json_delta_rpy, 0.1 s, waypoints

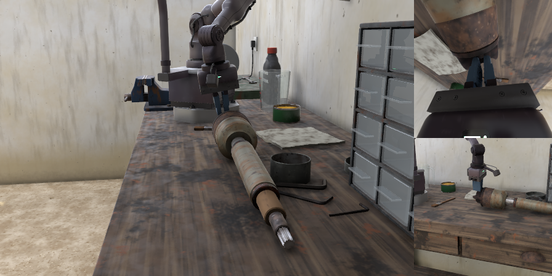R 219 -354 983, 9 13 -99, -87 -47 -14, 8. Camera 626 -1290 1169, -42 87 -25, 90 43 -2

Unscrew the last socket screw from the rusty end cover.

{"arm": {"position": {"x": 2.2, "y": 0.4, "z": -6.0}, "rotation": {"roll": 0.8, "pitch": 0.1, "yaw": 0.4}, "grip": 0.00}}
